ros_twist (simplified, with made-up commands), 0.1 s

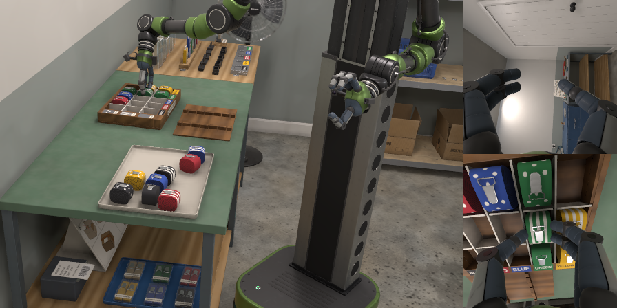R 212 -718 63, -2 -1 -100, -84 -54 2, 33, tips 0 -26 145, 12 24 146, -12 24 147. L 440 219 349, 98 -6 16, 17 11 -98, 55, tips 0 37 135, 12 -35 135, -12 -36 136. Base. Camera 1642 870 845, -70 -56 -44, -65 76 7

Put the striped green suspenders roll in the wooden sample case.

right_twist: {linear: {x: 0.000, y: 0.000, z: 0.000}, angular: {x: 0.00, y: 0.00, z: 0.00}}
right_gripper: {position: 0.019}
right_thumb: {thumb_x: 0.000, thumb_y: -0.062, thumb_z: 0.019}
right_index: {index_x: 0.000, index_y: 0.045, index_z: 0.009}
right_middle: {middle_x: 0.000, middle_y: 0.054, middle_z: 0.015}
left_twist: {linear: {x: 0.000, y: 0.000, z: 0.000}, angular: {x: 0.00, y: 0.00, z: 0.00}}
left_gripper: {position: 0.055}
left_thumb: {thumb_x: 0.000, thumb_y: 0.000, thumb_z: 0.000}
left_index: {index_x: 0.000, index_y: 0.000, index_z: 0.000}
left_middle: {middle_x: 0.000, middle_y: 0.000, middle_z: 0.000}
cmd_vel: {linear: {x: 0.000, y: 0.000}, angular: {z: 0.00}}
